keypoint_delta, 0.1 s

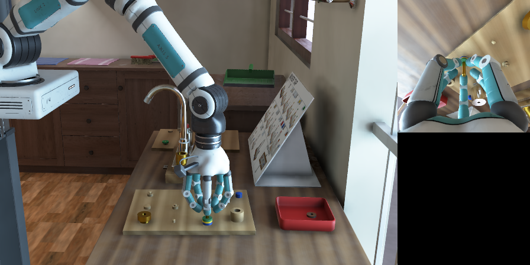R 22 492 997, 0 100 0, 6 0 100, 27, tips 0 -21 147, 20 -7 147, 13 18 147, -13 17 146, -20 -7 147. Base. Camera 1352, 0 30 95, 100 0 0

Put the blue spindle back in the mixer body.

R500500500500500509499500492t500505500i494502500m497495500r503496500l505502500 B500500500
